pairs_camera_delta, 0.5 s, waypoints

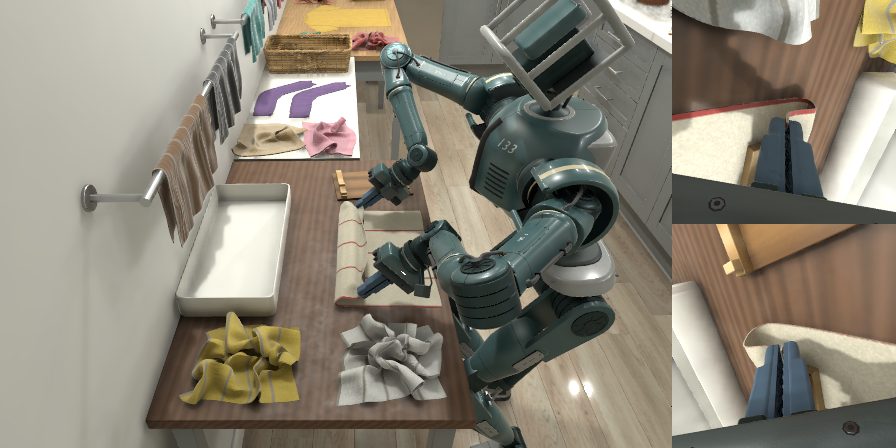R 69 -51 1366, -72 55 42, 70 58 43, 2. L 62 145 1099, -72 56 42, -70 -58 -42, 2. Base. Camera 819, -2 -80 -61

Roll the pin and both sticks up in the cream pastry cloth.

R: position x=+0 y=+1 z=+1 rotation rx=-0.1 ry=+0.3 rz=-0.4 grip=+18 | L: position x=+0 y=+3 z=+2 grip=+18 | base forward=+0 left=+0 turn_left=+0.0
